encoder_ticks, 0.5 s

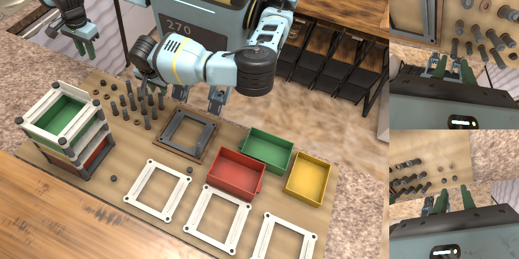R joints 109 66 -82 131 -79 98 -114, 334 -279 187, 0 0 -100, 0 -100 0, 31. L joints 115 10 -102 106 -66 77 -89, 310 -19 121, -25 1 -97, 1 -100 -1, 32. Torso joints 495. Base. Camera 852 343 845, -52 -21 -83, -44 90 5
3293,2801,1110,3541,1148,3166,750,31,3357,2162,884,3251,1294,2928,1033,32,495,0,0,2048

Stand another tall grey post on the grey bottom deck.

3293,2798,1110,3540,1147,3167,751,31,3337,2166,870,3259,1273,2910,1034,32,495,0,0,2048
